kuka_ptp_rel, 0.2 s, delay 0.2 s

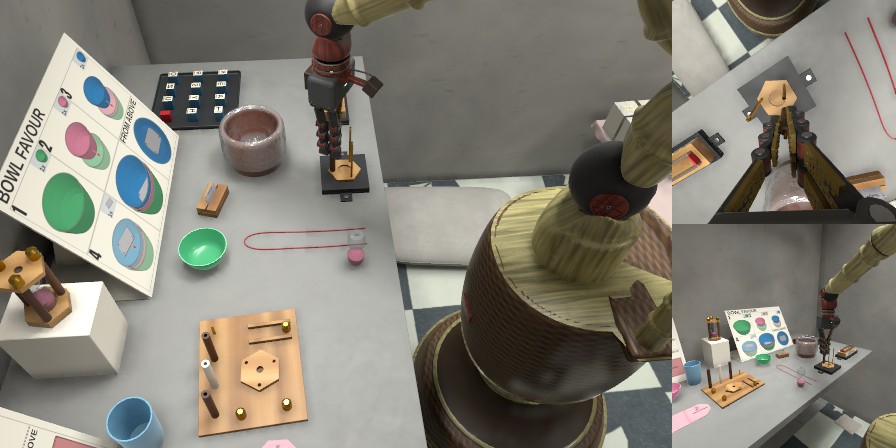R joints 27 -16 55 81 0 59 4, 468 -220 87, 0 0 -100, 50 86 0, 8. Torso joints 36. Camera 520 569 801, -5 -64 -77, -100 8 0

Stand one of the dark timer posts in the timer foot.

PTP_REL {A1 0.01, A2 -0.05, A3 0.00, A4 0.04, A5 0.01, A6 -0.01, A7 -0.01}
GRIP(20.0)
